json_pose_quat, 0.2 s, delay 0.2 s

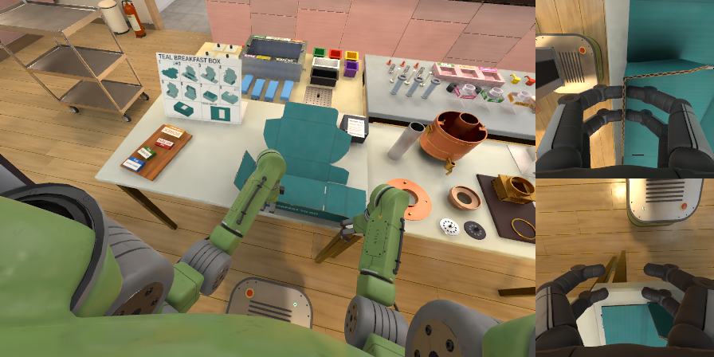R 379 -256 797, -13 0 -99, 2 100 0, 47, tips 19 -31 130, 18 32 131, -18 31 130, -18 -31 130. L 438 80 827, 0 0 -100, 100 -2 0, 0, tips 18 7 130, 18 -7 129, -18 -7 130, -18 8 131. Base. Camera 99 14 1553, 52 11 -85, 21 -98 0
{"right": {"position": [0.379, -0.256, 0.797], "rotation": [0.066, -0.009, -0.998, 0.000], "gripper": 0.047, "thumb": [0.019, -0.031, 0.130], "index": [0.018, 0.032, 0.131], "middle": [-0.018, 0.031, 0.130], "ring": [-0.018, -0.031, 0.130]}, "left": {"position": [0.438, 0.080, 0.827], "rotation": [0.000, 0.714, 0.700, 0.002], "gripper": 0.000, "thumb": [0.018, 0.007, 0.130], "index": [0.018, -0.007, 0.129], "middle": [-0.018, -0.007, 0.130], "ring": [-0.018, 0.008, 0.131]}, "base": [0.000, 0.000, 0.000]}

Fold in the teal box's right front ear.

{"right": {"position": [0.430, -0.249, 0.790], "rotation": [0.005, -0.012, -1.000, -0.001], "gripper": 0.046, "ring": [-0.018, -0.032, 0.130]}, "left": {"position": [0.437, 0.080, 0.825], "rotation": [0.000, 0.714, 0.700, 0.000], "thumb": [0.018, -0.010, 0.116], "index": [0.018, 0.018, 0.111], "middle": [-0.018, 0.019, 0.109], "ring": [-0.018, -0.019, 0.107]}}
